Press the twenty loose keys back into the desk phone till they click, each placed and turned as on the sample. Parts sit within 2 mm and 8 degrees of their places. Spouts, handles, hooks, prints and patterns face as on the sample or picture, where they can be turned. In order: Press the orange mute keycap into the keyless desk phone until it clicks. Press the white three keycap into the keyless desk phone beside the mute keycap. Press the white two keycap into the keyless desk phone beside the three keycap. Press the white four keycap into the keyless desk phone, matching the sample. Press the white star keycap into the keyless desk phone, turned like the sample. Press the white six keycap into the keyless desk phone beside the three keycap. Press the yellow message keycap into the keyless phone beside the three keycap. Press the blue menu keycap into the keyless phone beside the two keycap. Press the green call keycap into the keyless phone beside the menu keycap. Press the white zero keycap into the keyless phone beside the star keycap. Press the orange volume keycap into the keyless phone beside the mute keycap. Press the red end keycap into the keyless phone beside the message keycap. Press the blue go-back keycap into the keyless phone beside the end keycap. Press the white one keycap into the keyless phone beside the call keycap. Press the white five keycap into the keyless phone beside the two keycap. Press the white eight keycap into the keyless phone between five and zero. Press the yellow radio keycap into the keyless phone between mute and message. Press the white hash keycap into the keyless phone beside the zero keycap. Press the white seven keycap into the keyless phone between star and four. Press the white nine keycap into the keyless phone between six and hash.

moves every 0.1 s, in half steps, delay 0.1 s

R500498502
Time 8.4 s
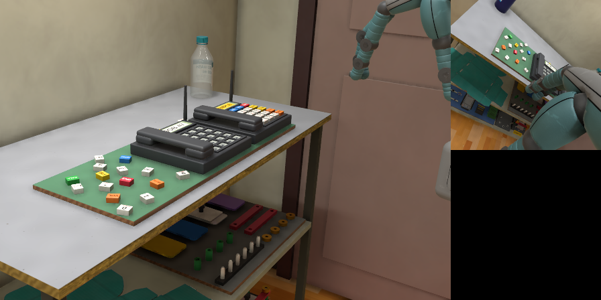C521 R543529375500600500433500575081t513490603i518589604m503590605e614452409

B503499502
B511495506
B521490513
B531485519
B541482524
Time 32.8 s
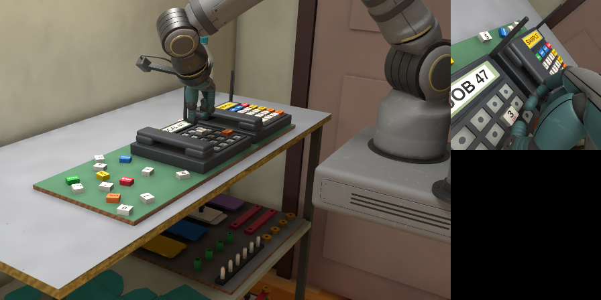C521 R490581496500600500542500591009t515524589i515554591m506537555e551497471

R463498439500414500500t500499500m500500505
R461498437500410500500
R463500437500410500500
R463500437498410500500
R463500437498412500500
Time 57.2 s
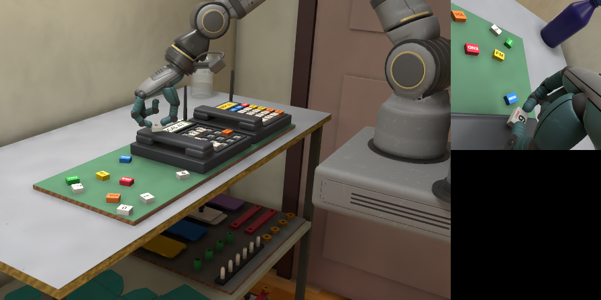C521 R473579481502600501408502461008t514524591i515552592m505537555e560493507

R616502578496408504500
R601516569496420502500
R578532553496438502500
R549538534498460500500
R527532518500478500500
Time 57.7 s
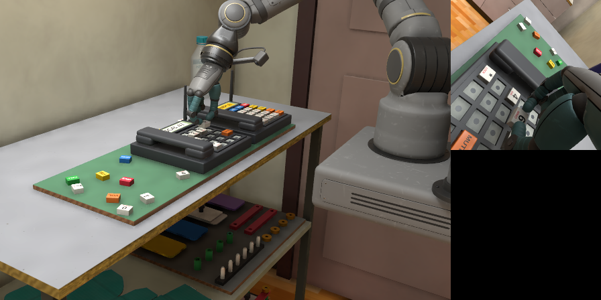C521 R493582495500600500442500419008t514524591i515552592m505538553e576504532

R511520507
R504510502
hold
hold
hold
R500500500498502500500t501509497i501491496
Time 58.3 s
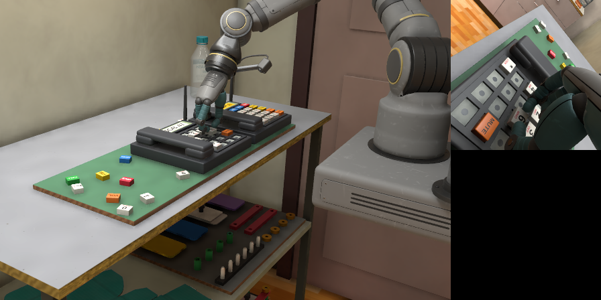C521 R495585496500600500447500415008t514524591i515552592m505538553e576507536

R500502500t502515493i503486492m500500501
R502506500500504500500t502518491i503483490
R502510502t502520489i504483489
R500516502i504482489
R500520502500500500500t503521488i503482488m500500499
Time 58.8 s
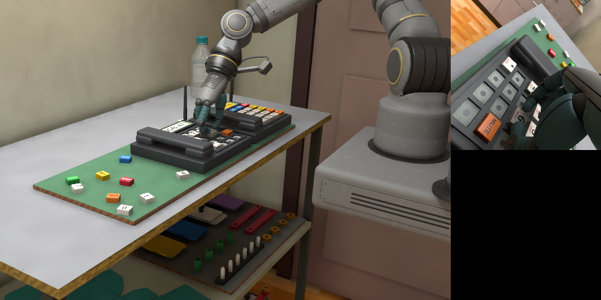C521 R495586496500600500446500416008t514524591i516552592m505538554e576507536

R500524500i504481488
R500526500
hold
R500524502
hold
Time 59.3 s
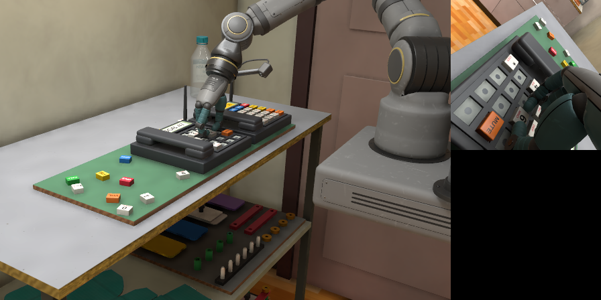C521 R495587496499600500446500416008t514525590i515553591m505538553e576508536

hold
R500514500t502516493i503484492
R500504500t501506498i501494498
R500478502t500499500i500500501
R496452504t500498500i500501500
R481424514
R460412527500498500500t500499501i500503500m500499503
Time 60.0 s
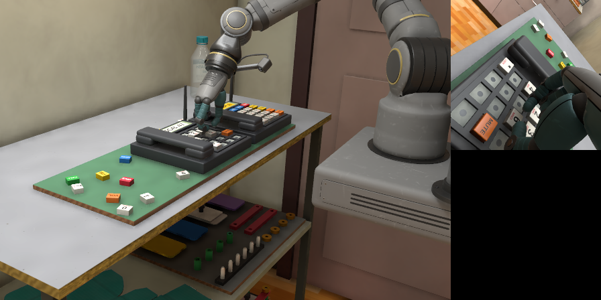C521 R494583497500600500446500416009t514524590i515553591m505538553e577507535

R432412545500496500500m500499506
R409418559i499502500m500498506
R394438568498494500500m500500505
R392462571m500500504
R409488561500496500500
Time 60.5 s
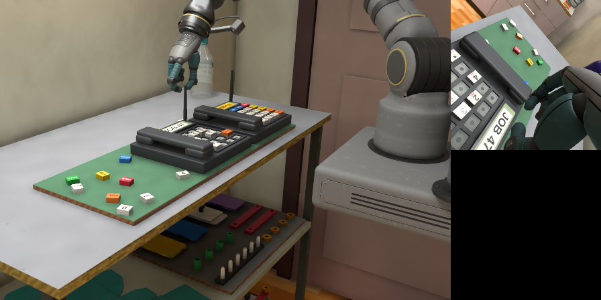C521 R479567507500600500448500414010t514523591i514556591m505536560e569508534

R432510547
R461532529m500500501
R481552514
R493566507
R498574502
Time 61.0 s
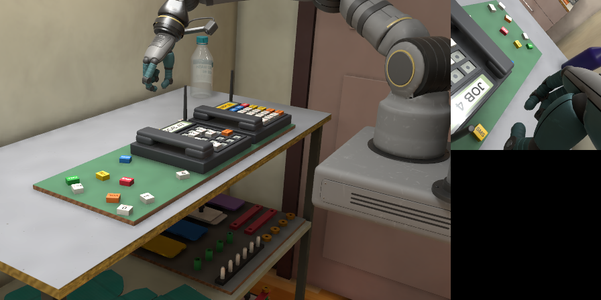C521 R468572514500600500449500414010t514523591i514556591m505536562e556517533

R500578502
R502578500
R504576496e497532514
R507568493e499532514
R507550493e499522510
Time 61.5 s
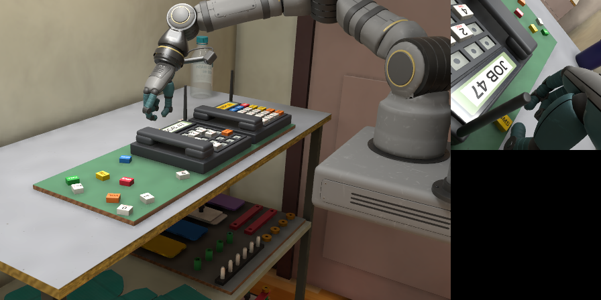C521 R468587514500600500449500414010t514523591i514556591m505536562e555523535

R504532496
R502516500
hold
hold
hold
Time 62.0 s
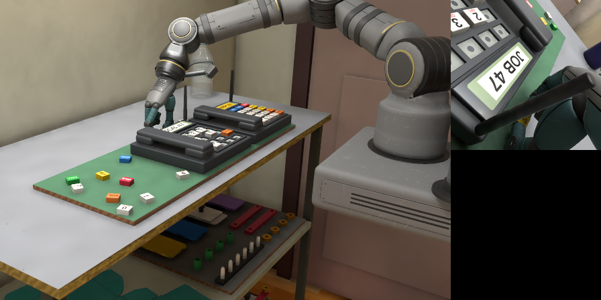C521 R469593513500600500449500414010t514523591i514556591m505536562e555526537

hold
Rt500505500i500495500
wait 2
Ri500495500
Rt500497500i500499500
Rt500499499i500497499m500500499
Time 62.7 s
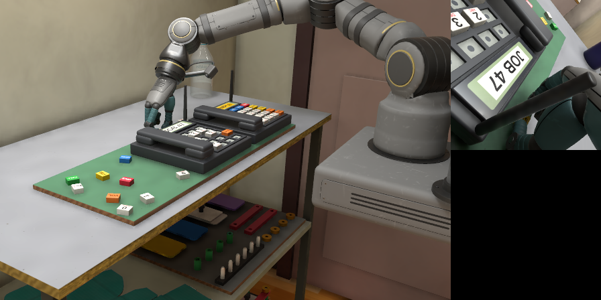C521 R469593513500600500449500414004t514527591i515552592m505536562e555526537

Rt501501498i501497498m500500498
Rt501504498i501496498m500500497
R500494502m500500497
R496486506
R495468508t500504499i500496499m500500498
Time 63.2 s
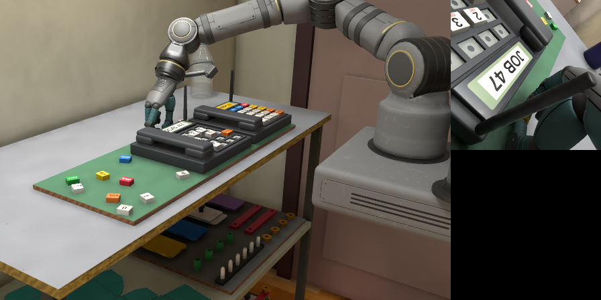C521 R469593513500600500449500414004t515526590i515550591m505536559e555526537

R496446506t500505498i500495498m500500498
R498426502t501506498m500500497
R500414500t501507497i501494497
R502410500500502500500m500500498
R506408499500506500500m500501498
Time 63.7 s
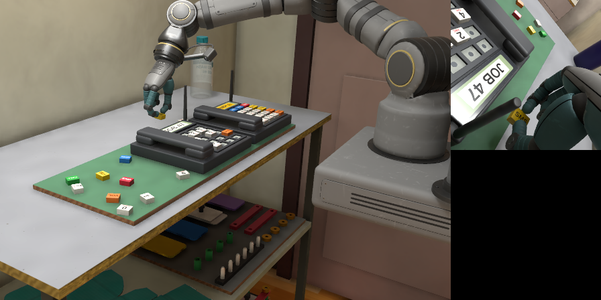C521 R468582514500600500449500414004t515526590i515550591m505536556e555522535

R514416495500520500500
R527432490500540500500
R539454485500560500500
R548476482500574500500
R552492482498582498500e585406445
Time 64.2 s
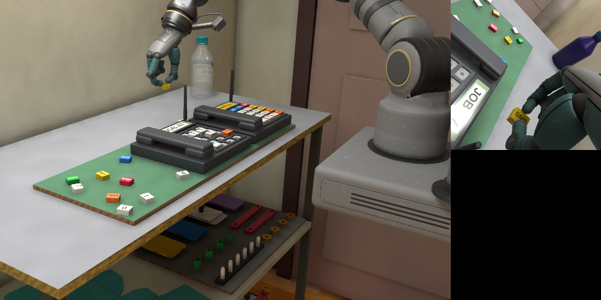C521 R471567513499600500434500425005t515526590i515550591m505537554e564509532

R552500482498586500500
R551504484498586500500
R553510484500586500500
R551524484500588498500
R551542486500588498500
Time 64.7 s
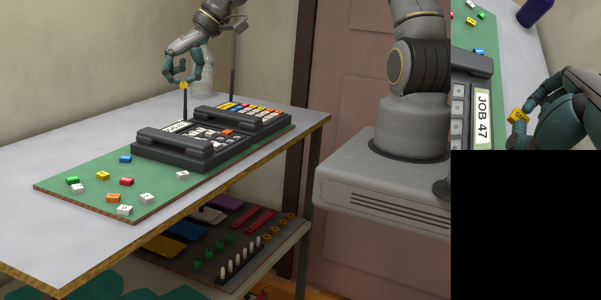C521 R481566509500600500404500474005t515526590i515550591m505537554e579490516

R547552490500582500500
R541550493500570502500
R535544493500558502500
R529544492500550502500
R523550494500542500500
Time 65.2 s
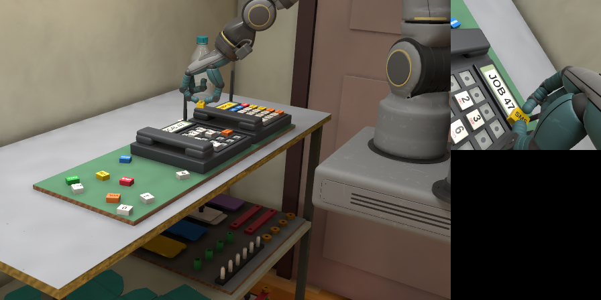C521 R491576507501600500404501527005t515526590i515550591m505537554e579483492

R516552495500534502500
R508542497500522502500
R504528498
hold
R500506502
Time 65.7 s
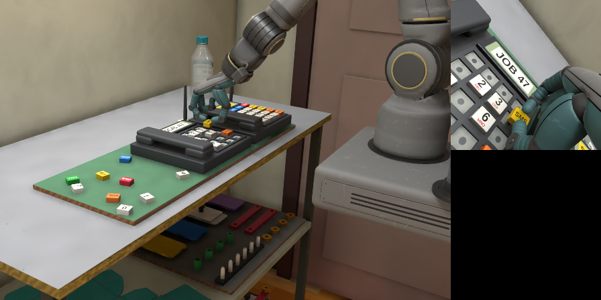C521 R494585505500600500412500547005t515526590i515550591m505537554e575484492

hold
hold
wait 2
R500500500500504500500t501512495i502489495
R498502502500508500500t502518490i503484490
R498506500500508500500t502520488i504482488
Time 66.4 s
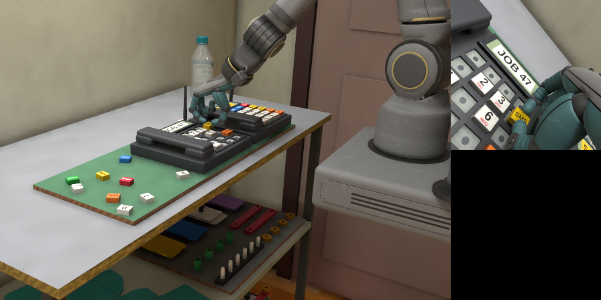C521 R494585505500600500412500548005t515526591i515549592m505537554e575484493

R498510502t503521488i504481487
R500516502m500501499
R500520500
R500524500t503521487
R500528500
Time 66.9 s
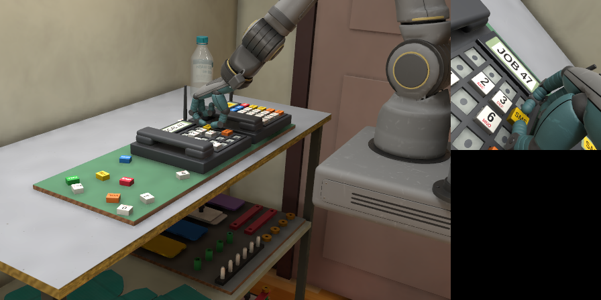C521 R494587505500600500414499551005t514526591i516549592m505538553e573484494

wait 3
Rt503521490
hold
hold
R498516500t501511496i501490495
R498504500t500501500i500499500
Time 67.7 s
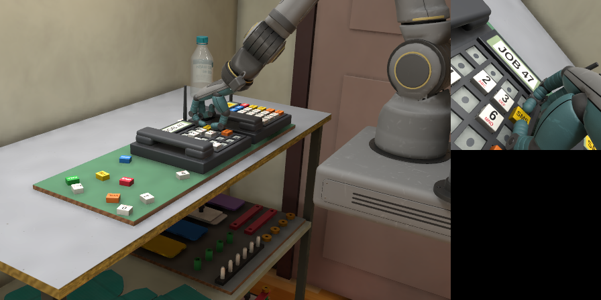C521 R494588505499600500414499551005t514526589i516550591m505538553e572485494

R498484502t500499500i501500500
R494462500t500498500i500501500
R481452486500494500500t500496501i500502500
R464456469500488500500t500496500i499506500m500499502
R438472451500480500500t500498501i499506501m500499505
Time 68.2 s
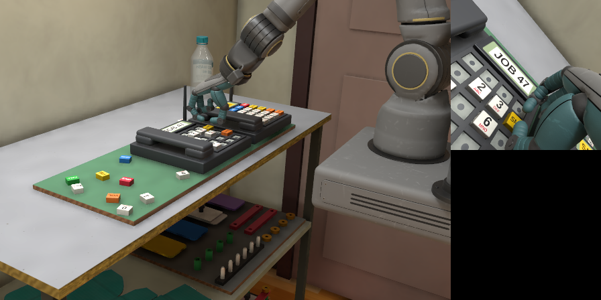C521 R493584505500600500414500550008t514524589i516551590m505538553e575484492

R417486433500472500500
R402496422500468500500t500500501m500500505
R397498415498466500500m500500505
R395500415498466500500
R397500415498466502500
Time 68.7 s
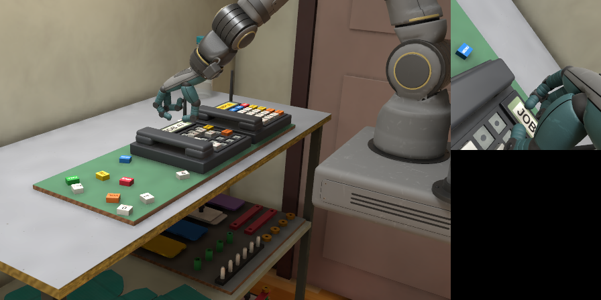C521 R477580492501600500406500534012t514522590i515557591m505537559e565488497

R404504422500470502500
R419510435500474502500
R443528455500482502500
R466544473500488502500m500500501
R485556489
